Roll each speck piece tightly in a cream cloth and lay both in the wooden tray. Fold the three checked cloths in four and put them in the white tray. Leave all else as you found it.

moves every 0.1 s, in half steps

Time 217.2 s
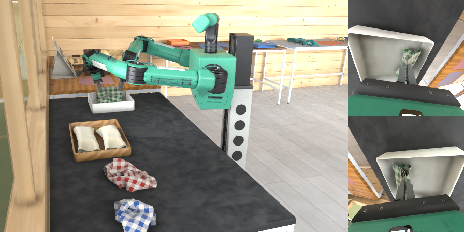C519 R422639756467592522531533411004e448582836 L396639747511592538466468588003e460593664

R514534467504500500500 L514534467503500502500
R514536467503500502500 L512536466504500500500
R513534468 L513534468504500500500
R512532470502500501500 L512532470
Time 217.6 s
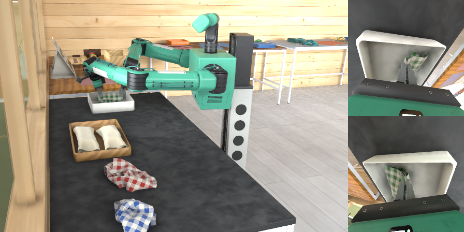C519 R424647749466591524531535412004e446586827 L398646740510591541466465587003e461599655

R511530472502500501500 L511530472502500501500e508516473
R512530475503498502500 L510528474502500501500
R510526478 L510526478
R508522482502500501500 L510522483502500501500
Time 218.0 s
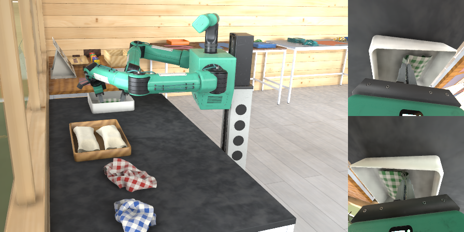C519 R426653743466590526531537412004e444589821 L400653734510590542466464587003e463602649

R507516488 L507516488
R506510494 L505508491
L504502497
L502500501
